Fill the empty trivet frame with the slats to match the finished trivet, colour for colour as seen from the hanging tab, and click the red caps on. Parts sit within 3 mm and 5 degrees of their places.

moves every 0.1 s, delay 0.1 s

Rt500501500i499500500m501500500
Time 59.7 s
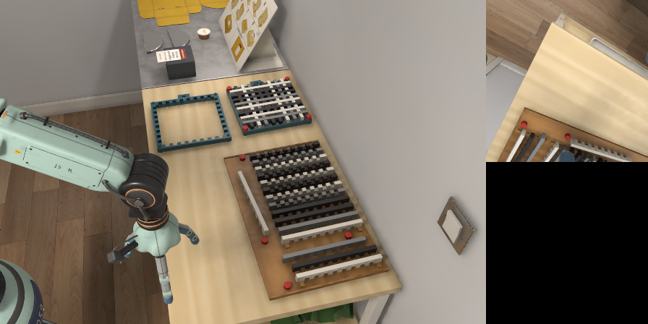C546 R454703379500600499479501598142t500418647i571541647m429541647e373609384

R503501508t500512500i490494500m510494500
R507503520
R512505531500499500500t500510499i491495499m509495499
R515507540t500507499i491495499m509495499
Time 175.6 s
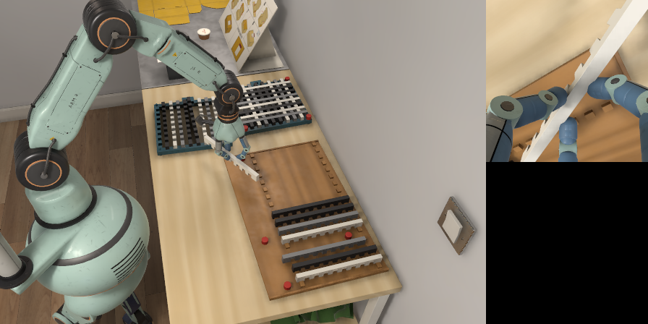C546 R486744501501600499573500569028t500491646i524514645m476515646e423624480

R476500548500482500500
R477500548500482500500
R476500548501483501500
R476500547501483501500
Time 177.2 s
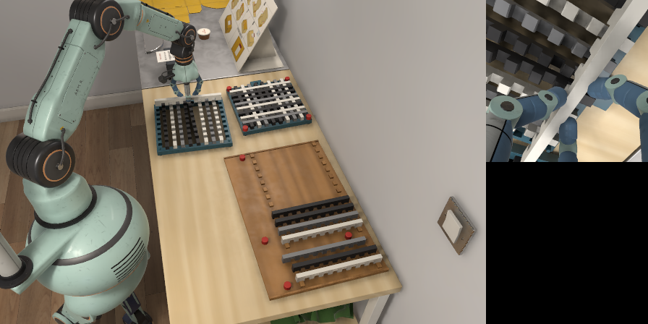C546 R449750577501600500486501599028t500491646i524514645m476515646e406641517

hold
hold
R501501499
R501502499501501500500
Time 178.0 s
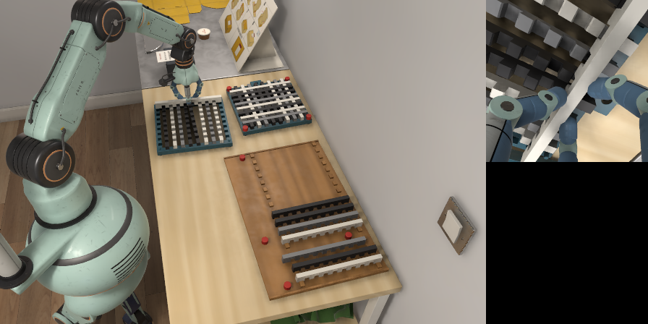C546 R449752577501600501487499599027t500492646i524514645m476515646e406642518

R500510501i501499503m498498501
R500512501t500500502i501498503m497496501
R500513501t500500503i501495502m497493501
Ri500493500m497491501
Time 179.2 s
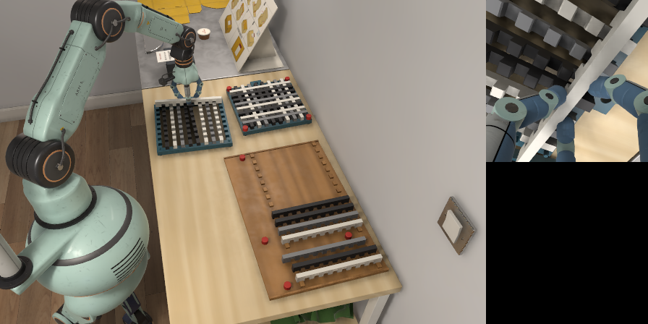C546 R449751577501600501487500599029t500491648i525515647m474513648e406642518

R499511500499497499500
R498514500499495498500
R499515500500496499500
R499516500
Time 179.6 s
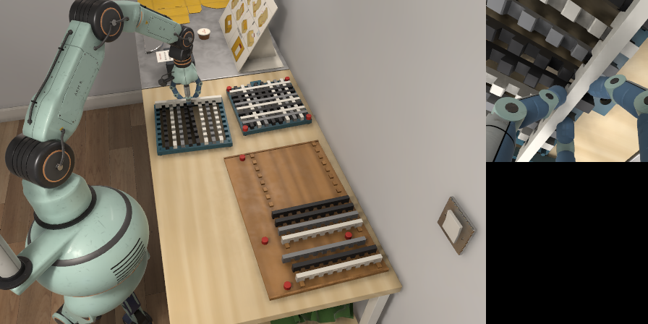C546 R449751577504600500482501598029t500491648i525515647m474513648e405642518

R500518500
R500521500
hold
Rt500500498i500497499m504501498
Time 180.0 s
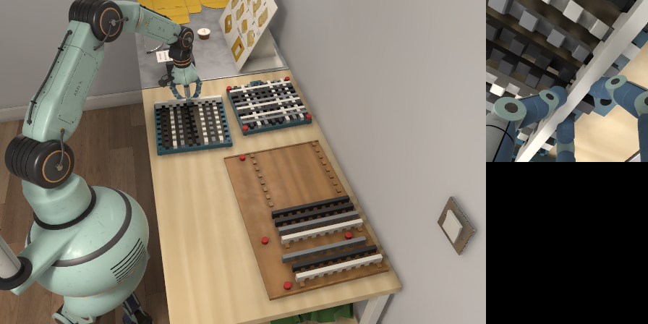C546 R449752577504600500481501598029t500492648i525516647m473514648e405642518

Rt500500497i500495498m505502497
Rt500500497i500494498m506501496
Ri499492498m504497497
R499514502t500499504i498490498m502493498
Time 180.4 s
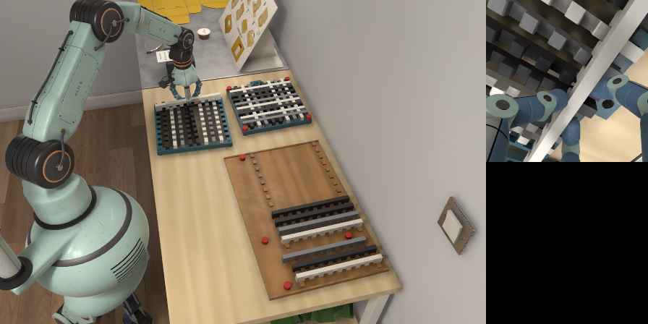C546 R449753576504600500482501598028t500493642i525516646m478518645e405642518

R499509502t500504504i498488499m499489501
R499508501
hold
Rt500499501i499499500m497497501
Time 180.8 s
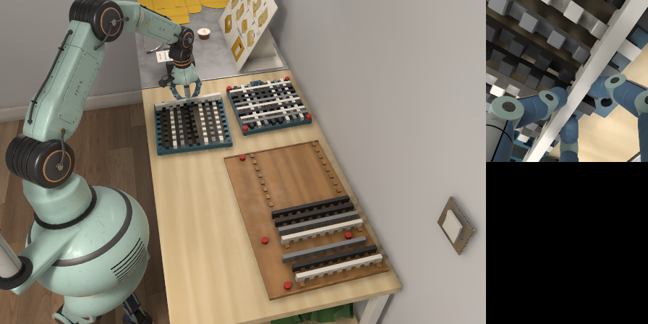C546 R449752577504600500482501598027t500492646i525515647m477516647e405642518

Ri498499499m496495500
Ri498498498m495493499
R500513502498502502500t500498501i498495497m495491498
R500516502496506504500t500497502i499491497m496491497
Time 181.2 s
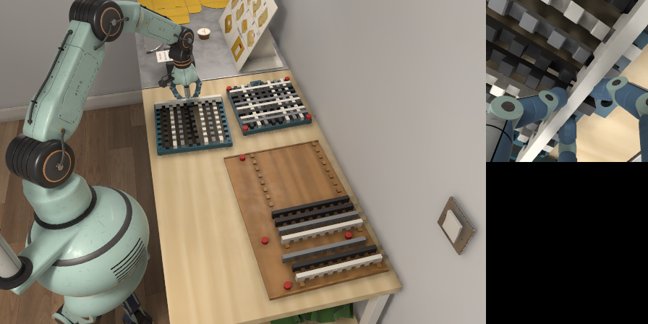C546 R449752577503600500482501598029t500492646i524518647m474515647e405642518

R500518502496506504500t500497503i500489497m499492497
R500519501
R499521500
R499523500t500501502i500498502m504501502
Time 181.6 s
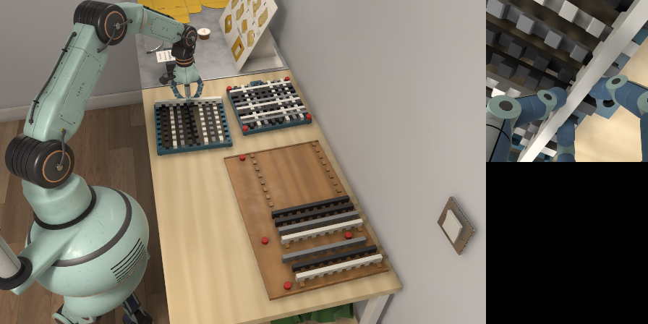C546 R449752577501600495487505599029t500492645i524515645m473514645e407645520

R499524501t500501503i500497503m506501503
R499524501i499495503m508498503
Rt500499505i499492502m507493501
Rt500497505i498490499m504488498
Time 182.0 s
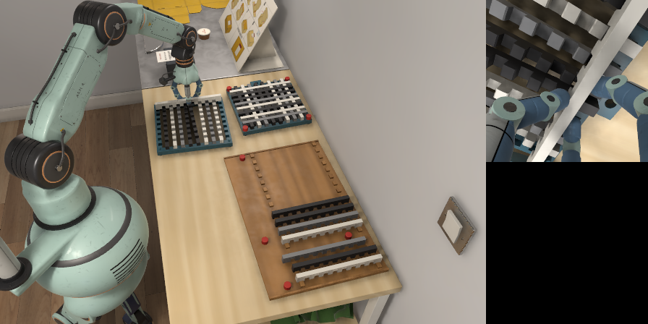C546 R449752576501600495487505599028t500495646i525517649m478520650e407645520

Rt500495505i497488496m500484495
R499524502
R499520502
R499519502t500497499i500497497m498496497
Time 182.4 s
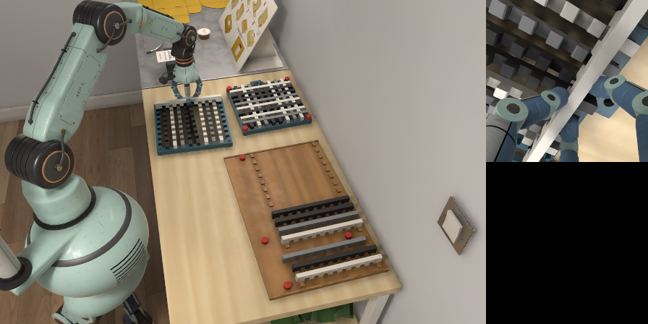C546 R449752577501600495487505599027t500493648i525516648m477516648e407645520

R499519501t500497496i501498496m496495496
Rt500496496i502498496m495495496
Rt500499498i501496497m496493498
Rt500501503i501495500m496492501
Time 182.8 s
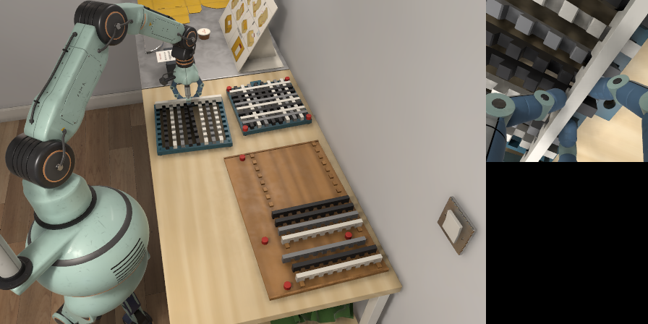C546 R449753577500600495487505599030t500490641i525515644m474515644e407645520

R499515500501500502500t500504505i500494503m498492503
R499518500500498503500
R499521501500498504500i499499502m502499501
R498524502500499503500i499496501m503498501
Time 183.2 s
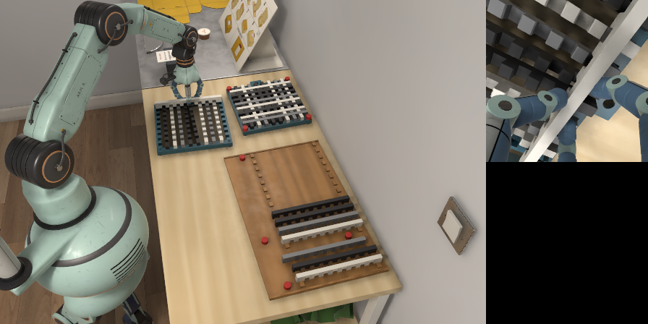C546 R449752577498600496485504599029t500493645i525517647m474516647e408645520

R498526502i499493500m505496500
R498528503i498490498m505491499
R498529503i498487496m504488497
Ri498486495m503484495
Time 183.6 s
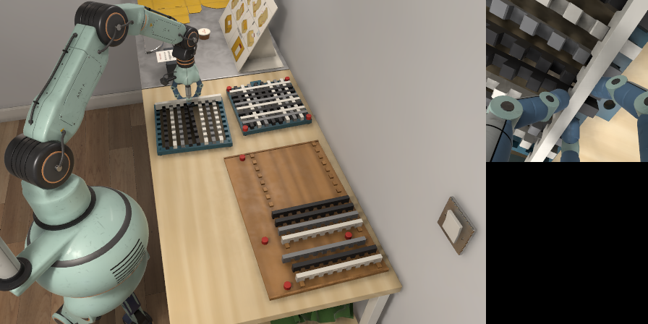C546 R449752576499600496485504599028t500494644i525516647m476518648e408646520

hold
hold
hold
R498525502
R498522502
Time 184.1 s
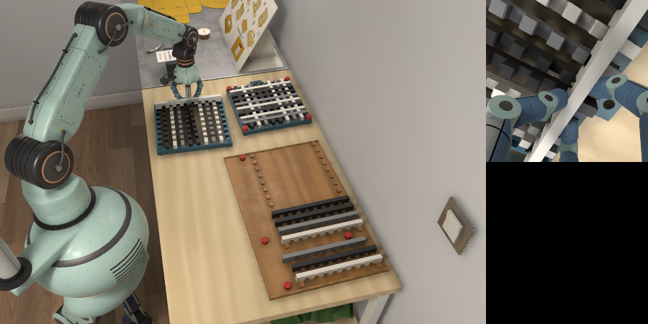C546 R449752577499600495485504599028t500493644i525515646m476516647e408646520

hold
R498522502
hold
hold
R498526502500501502500
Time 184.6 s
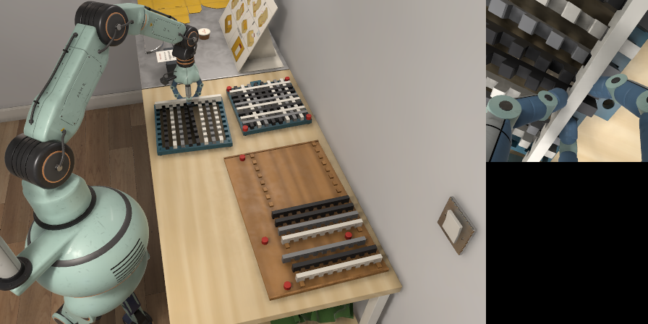C546 R449752577498600495485504599028t500493645i525515646m476516647e408646520

R498529502499502502500
R498530502
R498531502i499499501m499498500
R498533502500500503500m499496500
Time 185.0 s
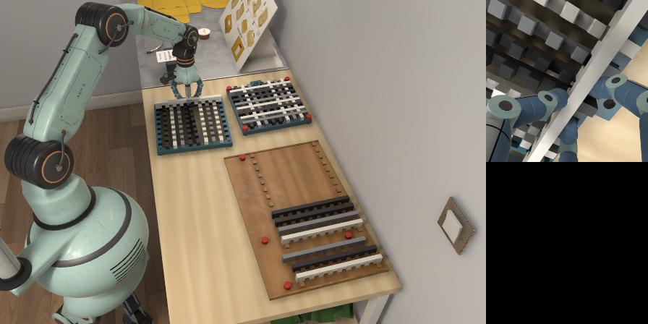C546 R449752577499600495487505599028t500493644i525515646m476516647e408646520

R502503504500500500500i498497501m499494499
Ri497492500m499489499
R501505503i497489499m500486498
Rt500503500i497489497m501487498
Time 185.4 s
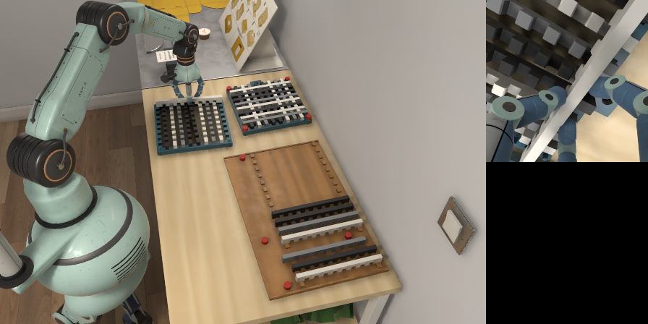C546 R450752578499600494486506599029t500491647i524515648m474515647e407646520

R500506499500500501500
hold
R500505498i501500498m503502499
R500501498i501501497m504503498
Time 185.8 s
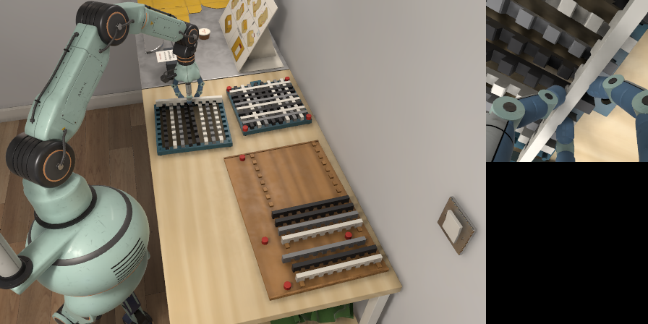C546 R450752578499600494486506599029t500490648i524514647m474514647e407646520

R500497498502500500500i501500497m505503498
R499493498505500499500t500503501i501498498m505500498
R498491498506500499500i500496500m502497499
Rt500503501i500494502m499494501
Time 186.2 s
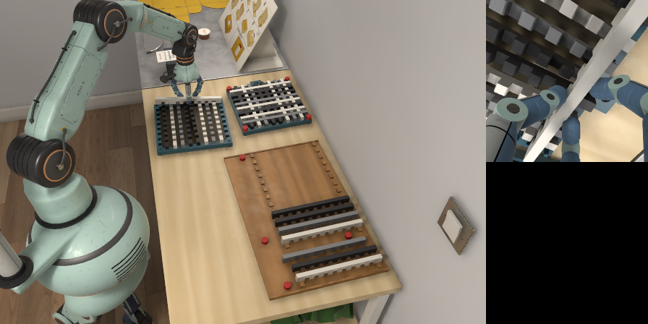C546 R450750577500600498486502599028t500492649i525516645m479518645e407643518

hold
hold
R500499500
R501492499t500504499i499502499m496499500
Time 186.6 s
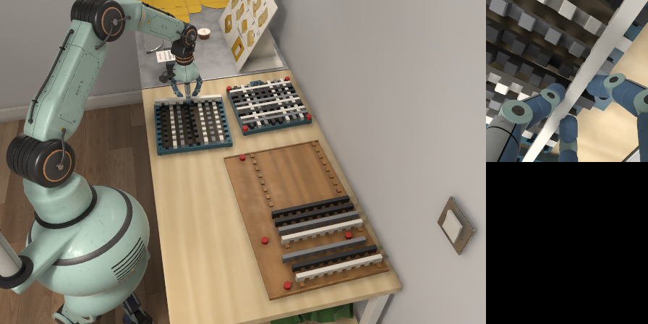C546 R449749577500600500486500599028t500490651i525513647m478515647e406641517

R503485497t500504500i498502499m494499500
R513485490499500499500i498503499m492499500
R525491481498499499500t500503500i498500499
R535495475497499499500t500502500i499497499m497498499
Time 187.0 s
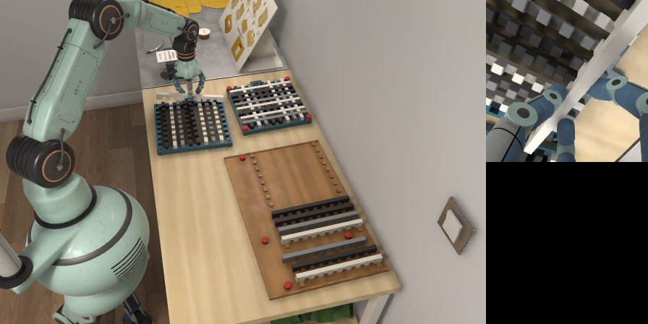C546 R453744574500600499486501599031t500491652i524517646m472514647e406639515

R539497471497500499500i500494500m503498499
R541499469497499498500
R540500469497499498500
R541500469497499498500
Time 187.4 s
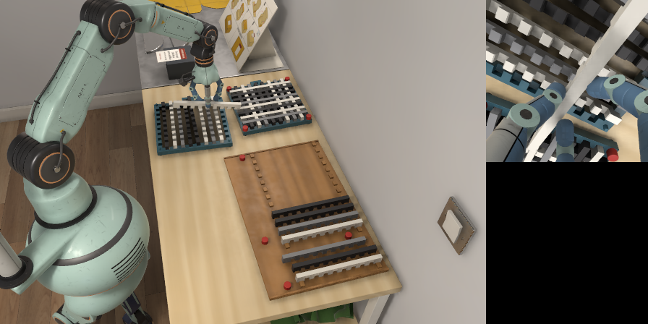C546 R472743559502600494485506599028t500492653i524512646m473513646e416639509

R542500469497499498500i500502500m502501500
R541500469497499498500m502502501
R540500469497500498500i501502500
R541500469497500497500
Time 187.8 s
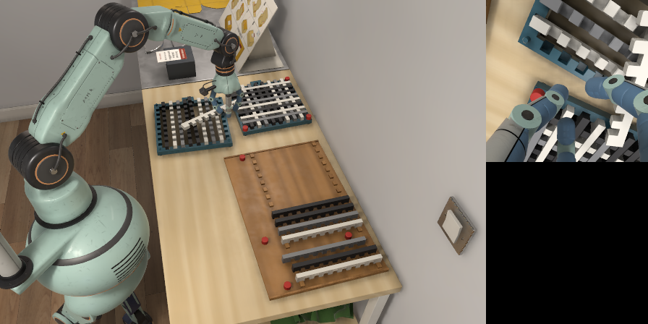C546 R488743547504599491484510598027t500493652i524514646m475514646e423640505

R540501470497499497500
R540500470497499498500
R540500470497499498500
R541501470497499498500
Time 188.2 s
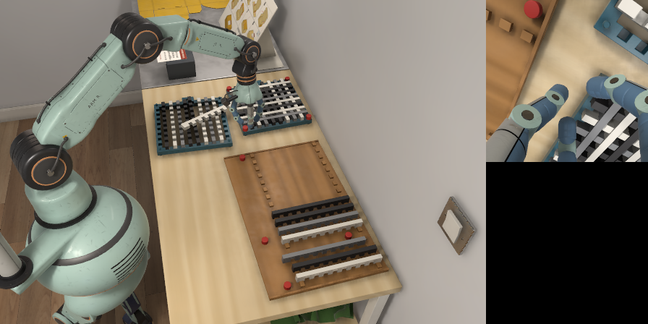C546 R505742533507599487483514598027t500493652i525514646m475515647e432645500

R541502469497499498500
R541505469497499498500
R540507470497499498500
R536511473498500498500
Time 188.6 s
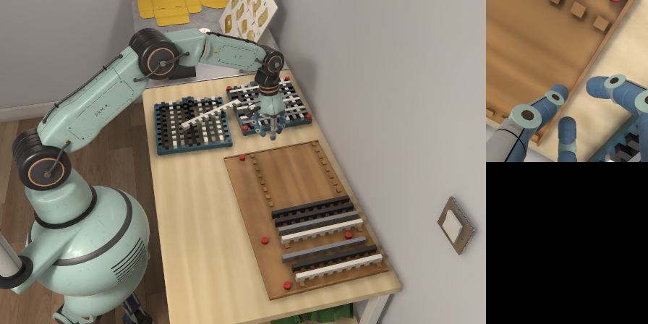C546 R523744519509598482482519597027t500493652i525514646m475515647e442652494

R529514478498500498500
R519518485
R508519494
R502512499
